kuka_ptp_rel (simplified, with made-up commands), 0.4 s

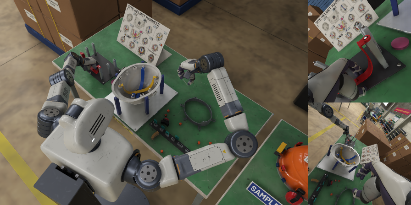R joints 100 47 -75 94 107 -76 -13, 550 -150 1205, 0 0 -100, 45 89 0, 32, tips 15 23 124, 23 70 125, 7 71 125, -10 40 66, -21 39 59. L joints 61 34 36 1 22 -49 -76, 657 550 781, 4 -1 -100, -96 26 -4, 34, tips 15 -22 125, 24 -71 126, 7 -71 125, -10 -40 66, -21 -39 59. Torso joints 729. Base. Camera -177 -377 2113, 50 27 -83, 47 -88 0

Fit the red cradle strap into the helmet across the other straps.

R: PTP_REL {A1 -0.04, A2 0.12, A3 0.01, A4 0.17, A5 -0.01, A6 0.06, A7 0.03}
L: PTP_REL {A1 -8.15, A2 -4.96, A3 -0.45, A4 19.71, A5 1.02, A6 -9.99, A7 6.17}
L: GRIP(33.8)
